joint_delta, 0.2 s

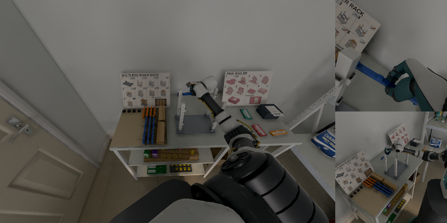R joints 18 49 89 29 -61 29, 535 -561 218, 22 -3 -97, 87 -45 21, 7, tips 15 35 124, 23 58 125, 6 58 125, -10 43 56, -22 42 51. Torso joints 457. Base. Camera 60 -50 712, 60 -37 -71, -53 -85 0

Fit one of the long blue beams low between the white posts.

R427509496476564555493t501515495i499492497m499491496r500500500l501499500 B500500500
